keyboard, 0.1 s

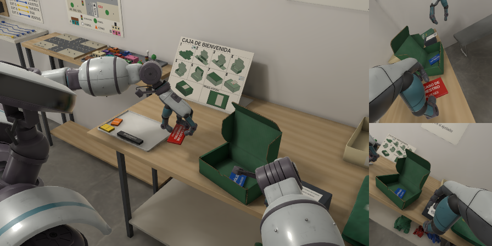R 248 732 806, 1 97 25, 53 -21 82, 49, tips 21 23 153, 29 93 155, 5 93 155. L -31 779 1197, -1 100 0, -92 -1 39, 30, tips 24 -23 136, 24 -91 136, 9 -56 80. Base. Camera 898, -1 52 85, 100 1 0

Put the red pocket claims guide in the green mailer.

R> x1 L> d14 r1 s14 x15
